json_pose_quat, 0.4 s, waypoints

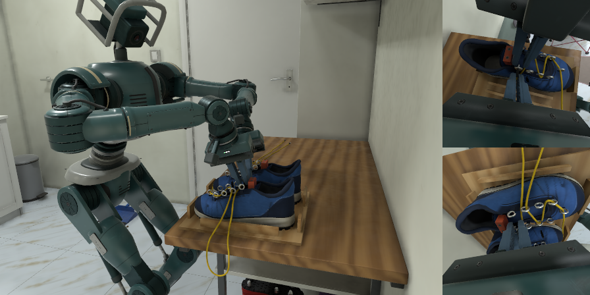R 508 -160 120, 20 35 -91, -95 -14 -26, 10. L 505 -117 112, 30 -56 -77, -95 -15 -27, 4. Base. Camera 795 -931 435, -39 88 -27, 92 40 -3
{"right": {"position": [0.508, -0.160, 0.120], "rotation": [0.204, -0.755, 0.622, 0.035], "gripper": 0.010}, "left": {"position": [0.505, -0.117, 0.112], "rotation": [0.106, 0.687, -0.645, 0.319], "gripper": 0.004}, "base": [0.000, 0.000, 0.000]}

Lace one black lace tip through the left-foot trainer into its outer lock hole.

{"right": {"position": [0.508, -0.160, 0.118]}, "left": {"position": [0.506, -0.125, 0.114], "gripper": 0.000}}
